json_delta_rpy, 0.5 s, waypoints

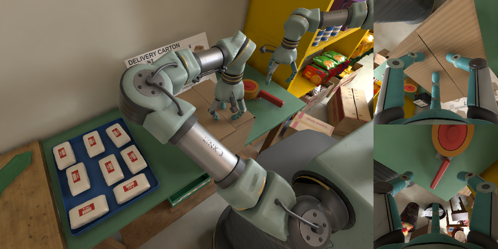R 500 -266 162, -1 4 -100, 18 -98 -4, 96, tips 0 -56 147, 48 28 147, -48 28 147. L 400 98 218, 0 0 -100, -3 100 0, 50, tips 0 33 146, 29 -17 146, -28 -16 146. Base. Camera 55 432 733, 55 -30 -78, -49 -87 -2

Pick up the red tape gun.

{"right": {"position": {"x": 0.4, "y": -12.3, "z": -46.4}, "rotation": {"roll": -2.3, "pitch": -0.1, "yaw": 0.5}, "grip": 0.68, "thumb": {"thumb_x": 0.0, "thumb_y": -0.1, "thumb_z": 0.0}, "index": {"index_x": -0.1, "index_y": 0.7, "index_z": 0.0}, "middle": {"middle_x": 0.2, "middle_y": 0.7, "middle_z": 0.0}}, "left": {"position": {"x": -0.5, "y": 1.0, "z": -4.1}, "rotation": {"roll": 0.0, "pitch": 0.3, "yaw": -0.1}, "grip": 0.39, "thumb": {"thumb_x": 0.0, "thumb_y": 3.4, "thumb_z": 0.8}, "index": {"index_x": 1.6, "index_y": -2.9, "index_z": 0.5}, "middle": {"middle_x": 0.0, "middle_y": -3.0, "middle_z": 1.1}}, "base": {"forward": 0.0, "left": 0.1, "turn_left": 0.0}}
